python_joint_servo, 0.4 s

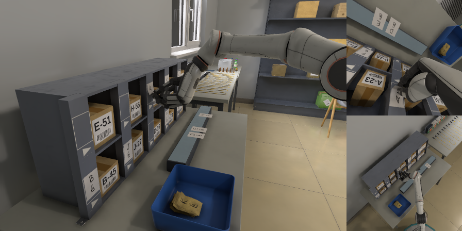R joints 29 34 56 13 82 118, 825 -250 262, 94 21 -26, -31 24 -92, 0, tips 22 56 177, 34 73 178, 9 73 178, -14 57 92, -30 56 83. Torso joints 328. Base. Camera 357 410 485, 48 -80 -36, -85 -52 1
arm.servo_j([0.512, 0.597, 0.986, 0.219, 1.433, 2.063])
arm.gripper.move(0.000)
arm.move_thumb(0.022, 0.056, 0.177)
arm.move_index(0.034, 0.073, 0.178)
arm.move_middle(0.009, 0.073, 0.178)
arm.move_ring(-0.014, 0.057, 0.092)
arm.move_little(-0.030, 0.056, 0.083)
torso.move(0.328)
base.move(0.000, 0.000, 0.000)

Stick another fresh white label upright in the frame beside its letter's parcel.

arm.servo_j([0.490, 0.669, 0.837, 0.099, 1.548, 2.123])
arm.move_thumb(0.021, 0.056, 0.176)
arm.move_ring(-0.014, 0.057, 0.091)
